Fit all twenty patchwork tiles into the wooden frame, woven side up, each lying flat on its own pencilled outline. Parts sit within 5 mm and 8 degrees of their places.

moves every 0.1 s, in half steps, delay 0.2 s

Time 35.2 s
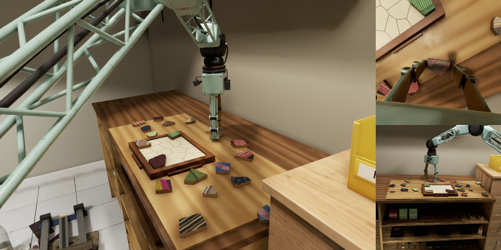C518 R524594509500600500523500597089e486463407

R500500500500500500460
R500500500500500500490
R500500500500500500490
R500498500500500500490
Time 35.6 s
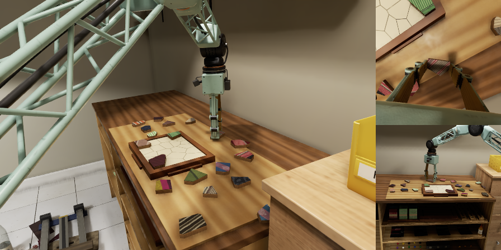C518 R524594509500600500523500597075e486463407

R500484500
R500470500500502500500
R498458496500512500500
R497458493500528500500
R493464484498548501500
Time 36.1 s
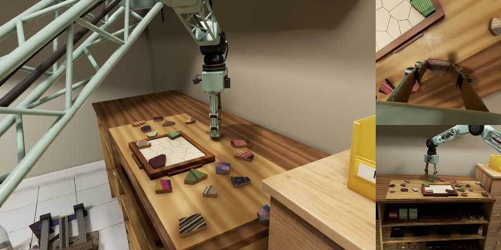C518 R524590509500600500524500597075e486461406

R489474476498562501500
R487484471498568501500
R483486468500570500500
R483492466500572500500
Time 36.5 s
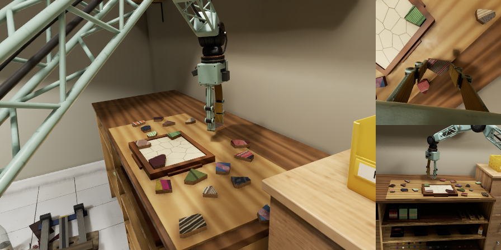C518 R522584505500600500558500581075e484453402

R483498466498572501500
R484500465499570503500
R484500465499570503500
R484498465498570501500
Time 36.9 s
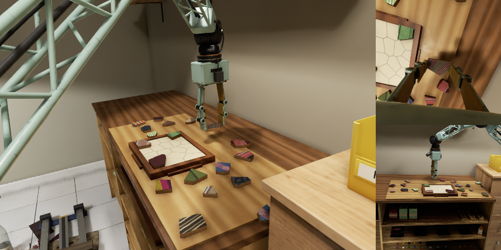C518 R518582498501600501591499541075e482445397

R484498465498570501500
R483498466498570501500
R483500466498570501500
R483500466498570501500
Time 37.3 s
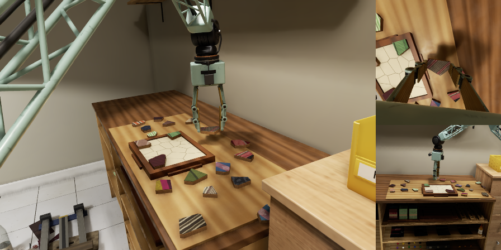C518 R515582491500600501599500490075e480439393

R484500465498572501500
R484498465498572501500
R484500465498570501500
R484498465498570501500
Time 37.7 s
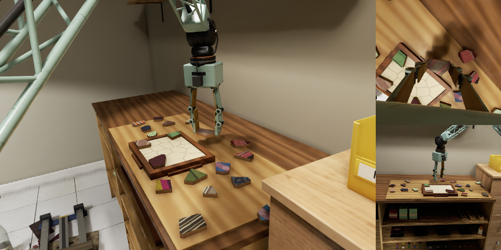C518 R511582484501600501581500441075e478433389

R484500465498570501500
R483498466499572503500
R483498466498570501500
R483502466498570501500
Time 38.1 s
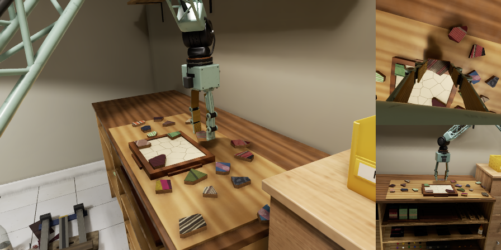C518 R509582477501600500546500411075e476430386

R483500466498570501500
R484498465498570501500
R484500465498570501500
R483500466500572500500
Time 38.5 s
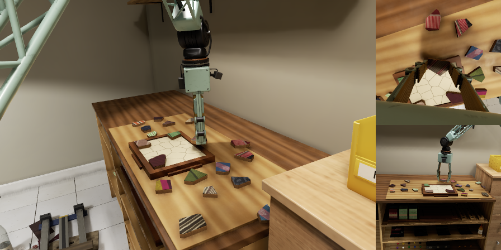C518 R504582470500600500489500401075e474424381

R483498466500572500500
R483498466498570501500
R485500467498568501500
R487504471498562501500
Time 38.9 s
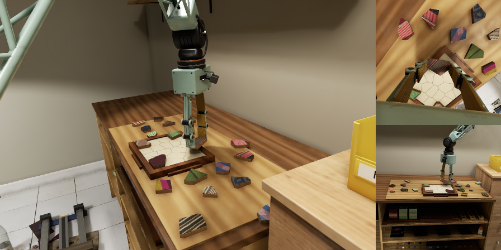C518 R501582463501600501445501416075e472420378

R489510476498552501500
R493514484498536501500
R494514492498520501500
R497508497500508500500
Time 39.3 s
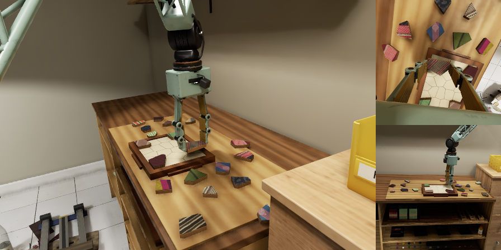C518 R499583457500600500414501449075e471418375

R499504498
hold
hold
R500512500
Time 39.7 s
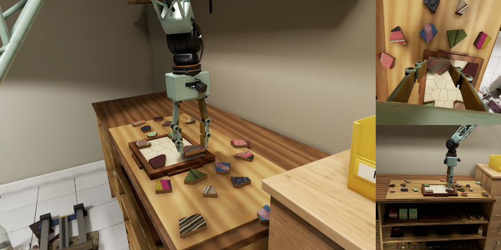C518 R498585456500600500410500457075e471418375

R502522499500502500500
R502524499
R500516500
R502508499
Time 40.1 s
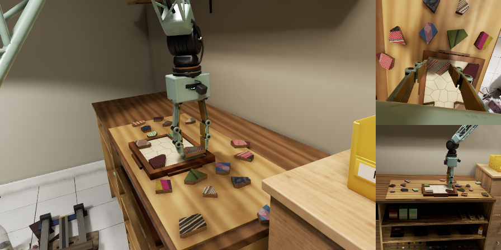C518 R498588456500600500409500458075e472420377

R506504499
hold
hold
R500500500500500500500
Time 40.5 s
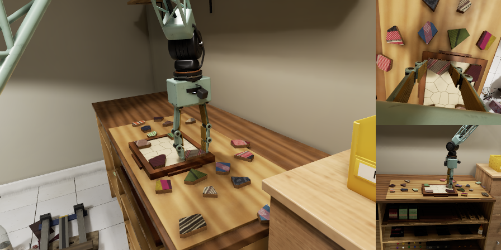C518 R499590455500600500409500458075e472420377

hold
hold
R500500500500500500510
R500500500500500500508
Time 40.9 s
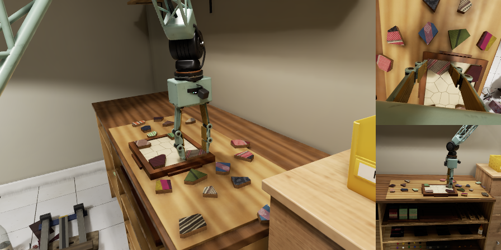C518 R499590455500600500409500458075e473420377

hold
hold
R500498500
R500488500
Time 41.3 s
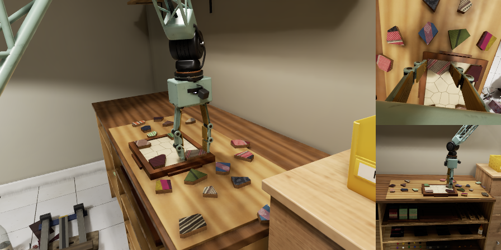C518 R499590455500600500409500458084e473420377

R499474498500498500496
R500470489500494500500
R499478474500488500500
R498488452498478501500
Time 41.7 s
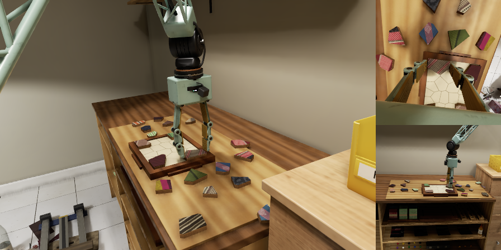C518 R499587455500600500410500457079e472419376

R495494432498470501500
R494500415500468500500
R495508406500468500500
R494514413498472501500
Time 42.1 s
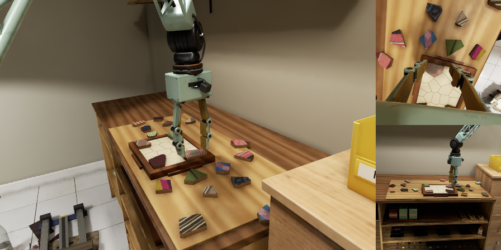C518 R498584446500600501417500444079e471413370

R495520432496476500500
R496522453496484500500
R498518472496492500500
R499512487
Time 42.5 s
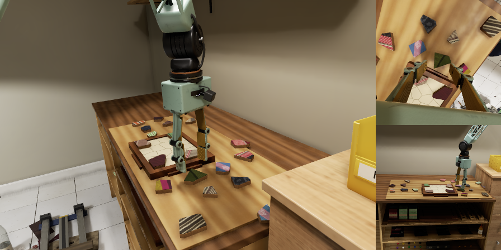C518 R497587429500600502431501428079e472407361

hold
R500500500498500501500
hold
hold
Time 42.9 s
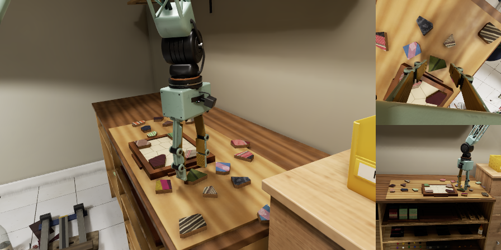C518 R497589425500600500433500426079e472408362

R502510499
R502520499
R500522500
R500516500
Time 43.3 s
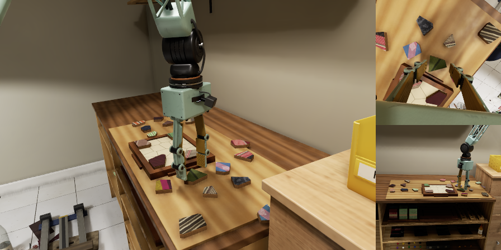C518 R497590425500600500433500425079e472408362

R500508500
R500506500500500500460
R500502500502500499460
R500500500502500499460
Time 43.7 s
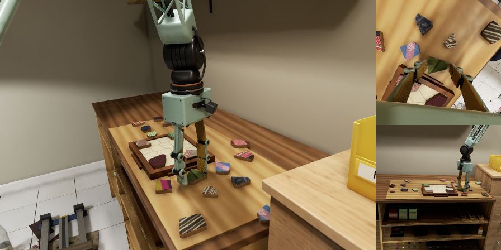C518 R497593425500600500433500426079e473410365

R500498500500500500460
R501500502500500500490
R501500502500500500490
R500496500500500500490
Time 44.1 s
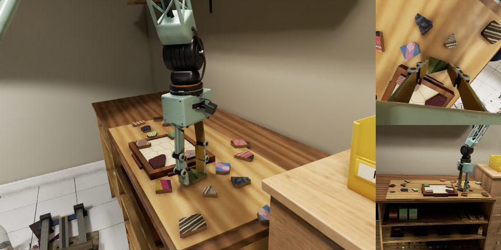C518 R497593425500600500433500426066e473410365

R500484500
R500470500500496500500
R498460501500486500500
R496460506498472501500
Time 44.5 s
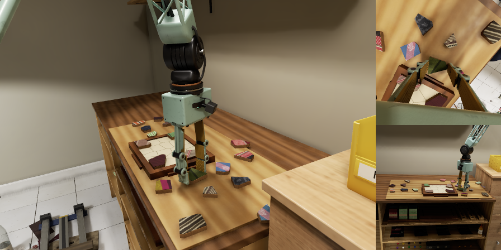C518 R497591425500600500433500425066e473408363

R492466512498450501500
R489474518498434501500
R486484522500426500500
R485490524500426500500
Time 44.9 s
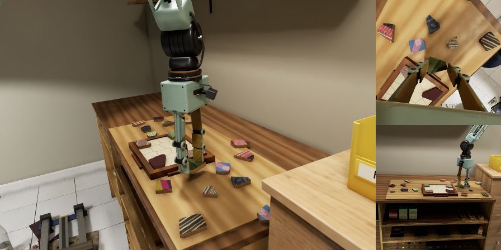C518 R496584426500600500451500413066e471405359

R484496527500426500500
R484500527500424500500
R484500527501424502500
R486500526501426502500
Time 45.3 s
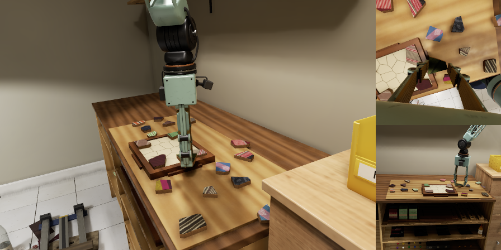C518 R493582432500600500510500401066e467406362

R484500527503426501500
R484500527502426499500
R485500524502426499500
R485500524500426500500
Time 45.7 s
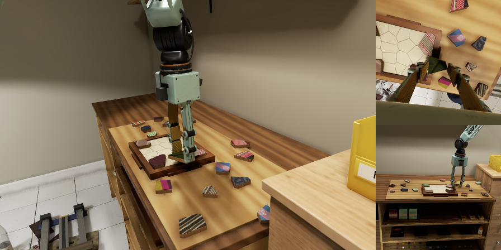C518 R489582438500600500561500421066e466408364

R484500527501426502500
R484500527501428502500
R487506524503436501500
R489510518502446499500
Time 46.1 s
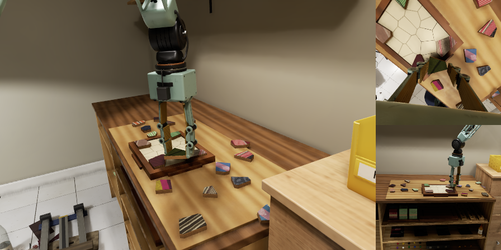C518 R486582443500600500594500465066e464410368

R494512511502462499500
R496512506500478500500
hold
R498504501
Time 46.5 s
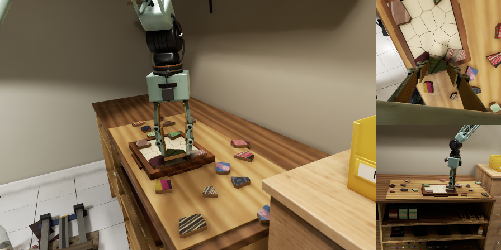C518 R484583447500600500600500499066e463412370

hold
hold
R500512500500498500500
R498522501
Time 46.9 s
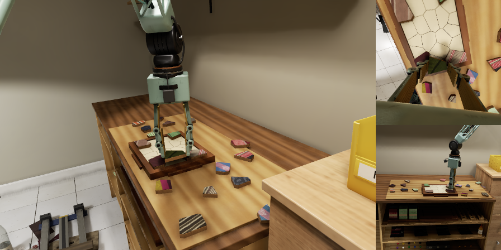C518 R484584447500600500600500501066e463412370

R497522503
R496508506
hold
hold
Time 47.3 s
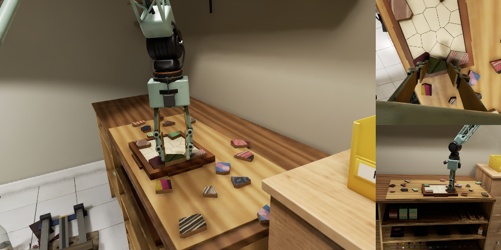C518 R483588447500600500600500502066e464414373

hold
R498500501500500500510
R498500501500500500508
hold
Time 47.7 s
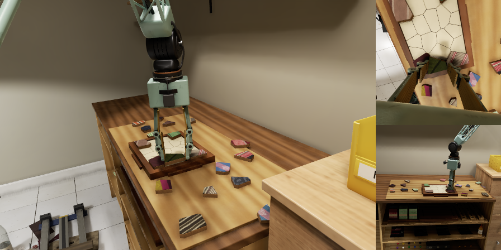C518 R483588448500600500600500502066e464414373

hold
R500498500
R500488500
R502476499500502500489
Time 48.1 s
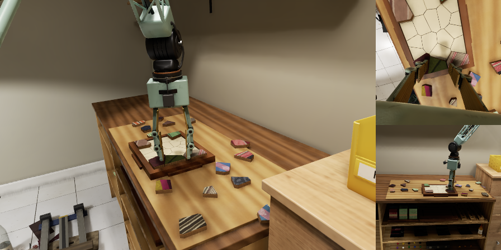C518 R483588448500600500600500502074e463414373

R509476500500514500500
R519486503500528500500
R536498506500548500500
R549500506500566500500
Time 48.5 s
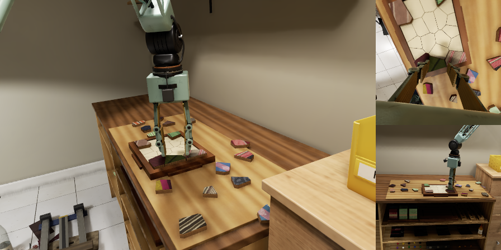C518 R485583448500600500600500492063e464412370

R565500508500574500500
R571500507500574500500
R575500510500574500500
R575502510500574500500
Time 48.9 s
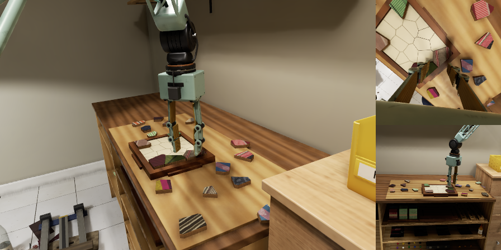C518 R495583449500600500587500450063e469413371

R575502510499574498500
R574500508501574497500
R574500508501572497500
R577500509501572497500
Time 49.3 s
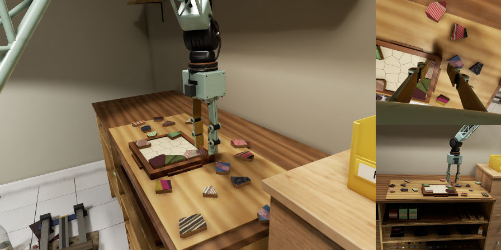C518 R511584451499600500548500412063e478417372

R575502510501574497500
R574500508501574497500
R575504510501572497500
R574508508499572498500
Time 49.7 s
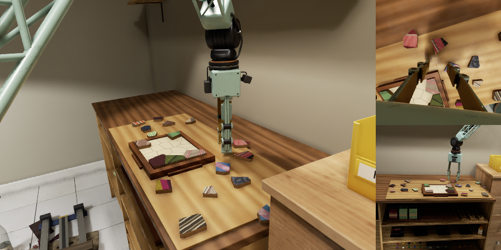C518 R527583453499600500495500400063e487421373

R562512507499564498500
R549518506501554497500
R534524507501536497500
R521520502501520497500
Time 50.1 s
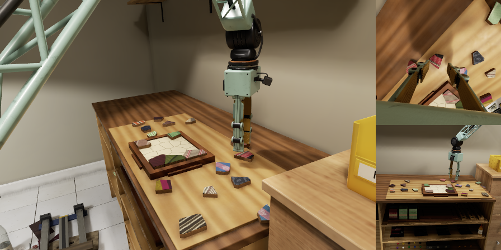C518 R542586455498600499444499417063e497428375

R509512500501508497500
R502504499
R498500501501500497500
R500500500
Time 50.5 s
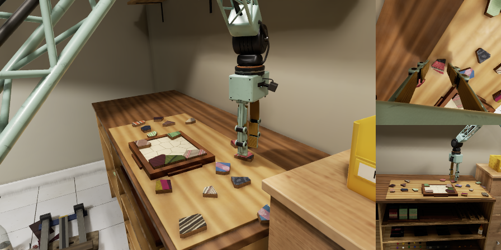C518 R545589455499600500436499423063e499430376

hold
R500502500
R501512502
R501522502500502500500
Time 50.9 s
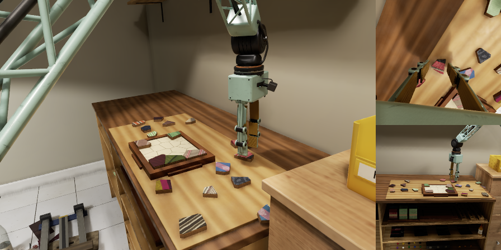C518 R545589455500600500436500423063e498430376

R501524502
R500516500
R499510498
R499506498500500500460
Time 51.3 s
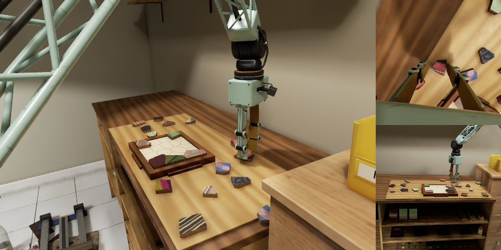C518 R545593456500600500436500423063e499432378

R500502500500500500460
R500500500500500500460
R500500500500500500460
R500500500500500500490
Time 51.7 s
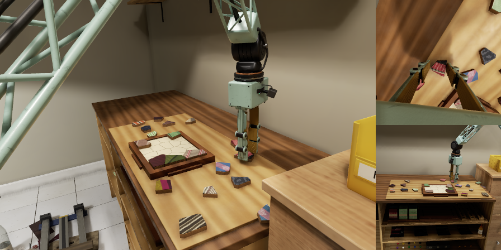C518 R545594455500600500436500423052e500433378

R500500500500500500490
R500498500500500500490
R500486500
R500470500500498500500
R494458501500486500500
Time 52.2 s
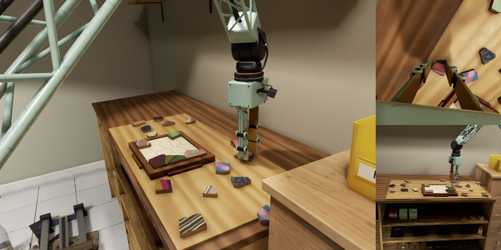C518 R545594455500600500436500423049e500433378

R488456503500472500500
R477464508500454500500
R469476510500438500500
R459484512498430501500
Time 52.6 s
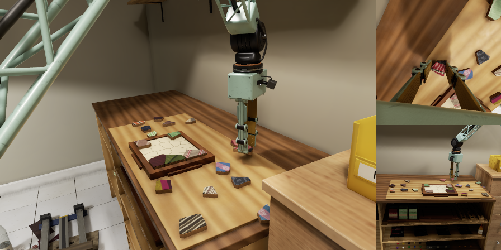C518 R543585456500600501447501415049e496427375

R453488512498430501500
R451494513498430501500
R453500512500430500500
R453500512501430502500
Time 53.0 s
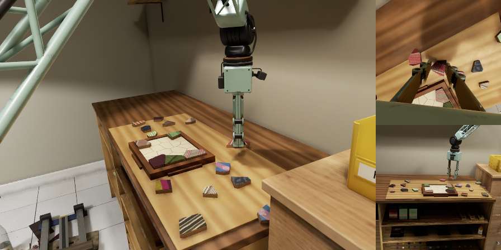C518 R536582458500600500489500401049e492425375

R453500513501430502500
R451500513501430502500
R451500513501430502500
R454500514498430501500
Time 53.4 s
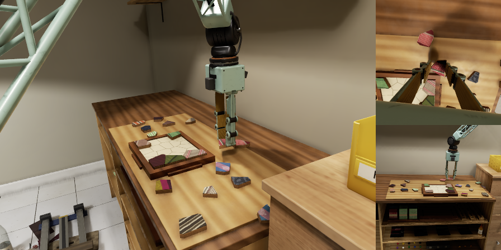C518 R525582461500600500546500411049e485424377

R454498514498430501500
R452500515501430502500
R451500513501432502500
R451500513501430502500
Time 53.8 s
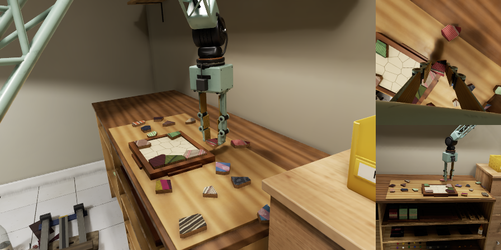C518 R514582464500600499584499446049e479423379

R453500513501430502500
R453498512501430502500
R454500514500432500500
R459506512500440500500
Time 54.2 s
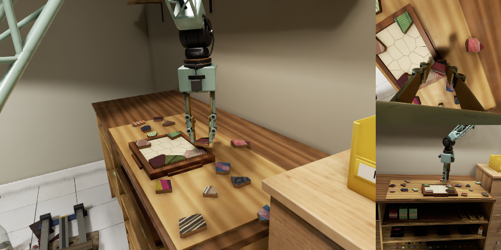C518 R504582467500600500600500495049e474423380

R468510508501448502500
R480514505501464502500
R486512504501480502500
R492508501500492500500
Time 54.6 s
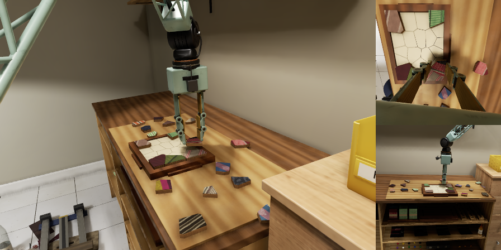C518 R497583469500600500594500533049e470423381

R497502499
hold
hold
R501512502
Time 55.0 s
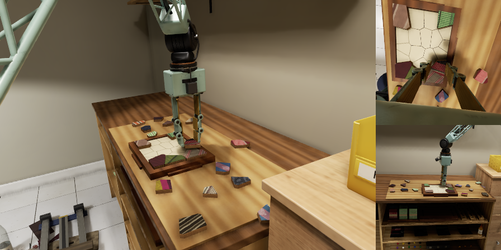C518 R495585469500600500591500542049e469424382

R501522502
R500526500500498500500
R501516497
R505508496
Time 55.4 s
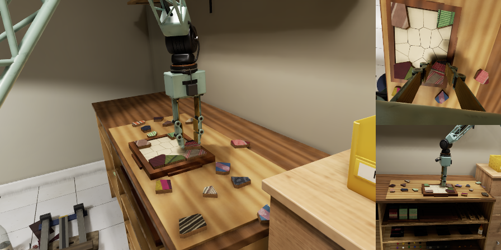C518 R495588469500600500591500542049e470426384

R506504495
hold
hold
hold
